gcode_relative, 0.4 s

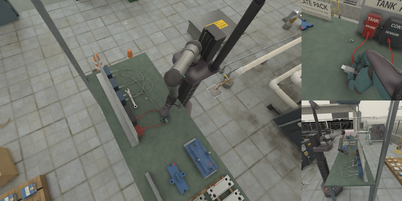R 375 253 17, 2 45 -89, 100 3 3, 3, tips 18 33 107, 18 59 108, 7 44 67, -10 40 59, -21 40 54. Base. Camera 732 508 1227, -25 -35 -90, -87 50 5

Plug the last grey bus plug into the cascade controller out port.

G91 G1 X0.0 Y0.0 Z0.0 A0.0 B0.0 C0.0 S0.0
M100 (thumb) 0.0 -2.0 1.1
M100 (index) 0.0 1.9 1.2
M100 (middle) 0.0 1.1 -2.8
M100 (ring) -0.9 1.7 -2.1
M100 (little) -0.5 1.1 -2.6
